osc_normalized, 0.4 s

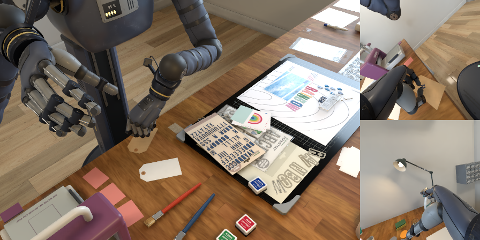R 524 -304 403, 74 43 -52, 66 -63 41, 96, tips 15 -12 123, 21 106 124, 4 106 125, -13 107 122, -28 104 102. L 296 -104 23, -1 -2 -100, 13 99 -2, 0, tips 18 -36 106, 18 -59 108, 6 -43 68, -10 -41 60, -21 -40 55. Camera 855 -451 676, -55 48 -68, 69 72 -5

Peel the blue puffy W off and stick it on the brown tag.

[0.000, 0.000, 0.000, 0.000, 0.000, 0.000, -1.00, 0.000, 0.000, 0.000, 0.000, 0.000, 0.000, 0.000, 0.000, 0.000, 0.000, 0.000, 0.000, 0.000, 0.000, 0.000, -0.023, -0.038, -0.020, 0.000, 0.000, 0.000, 1.00, 0.000, 0.000, 0.000, 0.000, 0.000, 0.000, 0.000, 0.000, 0.000, 0.000, 0.000, 0.000, 0.000, 0.000, 0.000]
